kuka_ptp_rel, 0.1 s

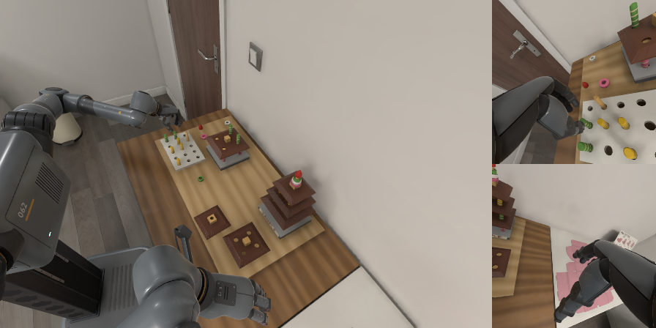R joints 62 96 -42 102 -100 76 -138, 560 -341 1095, 0 -1 -100, 96 -30 0, 96, tips 17 -13 122, 29 106 123, 6 107 125, -18 107 121. L joints -21 71 6 133 30 -83 79, 450 446 901, 2 1 -100, -71 -71 -3, 28, tips 17 -24 124, 26 -69 124, 6 -69 125, -13 -40 66. Torso joints 604. Base. Camera 530 -440 1664, 19 61 -77, 97 -24 5

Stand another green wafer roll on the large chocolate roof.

L: PTP_REL {A1 -0.27, A2 -0.36, A3 0.02, A4 -0.21, A5 -0.01, A6 0.30, A7 -0.07}
L: GRIP(28.7)
